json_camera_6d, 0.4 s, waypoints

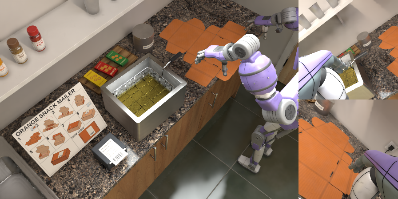R 603 -377 1680, -2 44 90, -81 -53 25, 96, tips 15 -12 123, 21 106 124, 4 106 125, -13 107 122. L 258 -136 1203, 0 55 83, 75 55 -37, 96, tips 15 12 123, 21 -106 124, 4 -106 125, -13 -107 122. Base. Camera 2234, -1 -55 -83
{"right": {"position": [0.603, -0.377, 1.680], "rotation": [-0.582, 0.723, -0.371, -0.813, -0.528, 0.246], "gripper": 0.096, "thumb": [0.015, -0.012, 0.123], "index": [0.021, 0.106, 0.124], "middle": [0.004, 0.106, 0.125], "ring": [-0.013, 0.107, 0.122]}, "left": {"position": [0.258, -0.136, 1.203], "rotation": [0.664, -0.626, 0.409, 0.748, 0.552, -0.369], "gripper": 0.096, "thumb": [0.015, 0.012, 0.123], "index": [0.021, -0.106, 0.124], "middle": [0.004, -0.106, 0.125], "ring": [-0.013, -0.107, 0.122]}, "base": [0.000, 0.000, 0.000]}

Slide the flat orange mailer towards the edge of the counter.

{"right": {"position": [0.603, -0.377, 1.680], "rotation": [-0.581, 0.725, -0.369, -0.814, -0.526, 0.247], "gripper": 0.096, "thumb": [0.015, -0.012, 0.123], "index": [0.021, 0.106, 0.124], "middle": [0.004, 0.106, 0.125], "ring": [-0.013, 0.107, 0.122]}, "left": {"position": [0.287, -0.113, 1.343], "rotation": [0.715, -0.556, 0.425, 0.627, 0.778, -0.038], "gripper": 0.096, "thumb": [0.015, 0.012, 0.123], "index": [0.021, -0.106, 0.124], "middle": [0.004, -0.106, 0.125], "ring": [-0.013, -0.107, 0.122]}, "base": [0.000, 0.000, 0.000]}
